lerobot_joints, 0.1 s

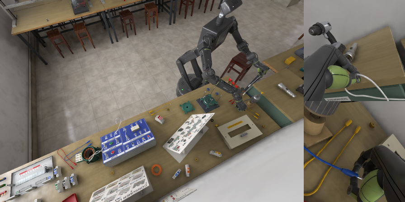R joints 63 44 -77 60 64 -39 21, 645 -347 793, 2 1 -100, 100 4 2, 0, tips 18 36 106, 20 56 107, 6 45 63, -10 43 56, -22 42 51. L joints 42 17 -51 99 -8 -64 63, 609 19 937, 52 -19 -83, -85 -4 -52, 0, tips 13 -42 126, 17 -50 125, 6 -45 63, -10 -43 56, -22 -42 51. Torso joints 412. Base. Camera 534 -1341 2018, -39 33 -86, 70 72 -4
{"right_j1.pos": 63.2, "right_j2.pos": 43.9, "right_j3.pos": -76.7, "right_j4.pos": 60.0, "right_j5.pos": 64.0, "right_j6.pos": -38.9, "right_j7.pos": 20.6, "right_grip.pos": 0, "right_thumb_x.pos": 17.8, "right_thumb_y.pos": 35.7, "right_thumb_z.pos": 105.5, "right_index_x.pos": 20.2, "right_index_y.pos": 55.7, "right_index_z.pos": 107.4, "right_middle_x.pos": 6.3, "right_middle_y.pos": 44.5, "right_middle_z.pos": 63.0, "right_ring_x.pos": -10.4, "right_ring_y.pos": 43.0, "right_ring_z.pos": 56.0, "right_little_x.pos": -21.7, "right_little_y.pos": 41.6, "right_little_z.pos": 51.0, "left_j1.pos": 42.0, "left_j2.pos": 16.6, "left_j3.pos": -51.3, "left_j4.pos": 99.4, "left_j5.pos": -7.9, "left_j6.pos": -63.9, "left_j7.pos": 63.3, "left_grip.pos": 0, "left_thumb_x.pos": 13.2, "left_thumb_y.pos": -42.1, "left_thumb_z.pos": 125.5, "left_index_x.pos": 16.7, "left_index_y.pos": -50.4, "left_index_z.pos": 125.3, "left_middle_x.pos": 6.2, "left_middle_y.pos": -45.2, "left_middle_z.pos": 62.6, "left_ring_x.pos": -10.4, "left_ring_y.pos": -43.3, "left_ring_z.pos": 55.6, "left_little_x.pos": -21.9, "left_little_y.pos": -42.0, "left_little_z.pos": 50.7, "t1.pos": 412.3, "forward.pos": 0.0, "left.pos": 0.0, "turn_left.pos": 0.0}

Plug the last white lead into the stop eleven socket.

{"right_j1.pos": 62.1, "right_j2.pos": 42.7, "right_j3.pos": -76.6, "right_j4.pos": 58.2, "right_j5.pos": 64.0, "right_j6.pos": -37.5, "right_j7.pos": 19.7, "right_grip.pos": 0, "right_thumb_x.pos": 19.8, "right_thumb_y.pos": 44.8, "right_thumb_z.pos": 101.5, "right_index_x.pos": 20.5, "right_index_y.pos": 47.2, "right_index_z.pos": 102.7, "right_middle_x.pos": 6.3, "right_middle_y.pos": 44.4, "right_middle_z.pos": 62.8, "right_ring_x.pos": -9.8, "right_ring_y.pos": 43.3, "right_ring_z.pos": 55.7, "right_little_x.pos": -21.0, "right_little_y.pos": 40.8, "right_little_z.pos": 51.8, "left_j1.pos": 42.0, "left_j2.pos": 16.6, "left_j3.pos": -51.3, "left_j4.pos": 99.5, "left_j5.pos": -7.9, "left_j6.pos": -64.0, "left_j7.pos": 63.3, "left_grip.pos": 0, "left_thumb_x.pos": 17.5, "left_thumb_y.pos": -67.2, "left_thumb_z.pos": 115.8, "left_index_x.pos": 21.6, "left_index_y.pos": -27.8, "left_index_z.pos": 114.4, "left_middle_x.pos": 6.3, "left_middle_y.pos": -44.9, "left_middle_z.pos": 63.2, "left_ring_x.pos": -10.2, "left_ring_y.pos": -42.9, "left_ring_z.pos": 55.6, "left_little_x.pos": -21.4, "left_little_y.pos": -41.7, "left_little_z.pos": 50.9, "t1.pos": 412.3, "forward.pos": 0.2, "left.pos": -0.2, "turn_left.pos": 0.0}
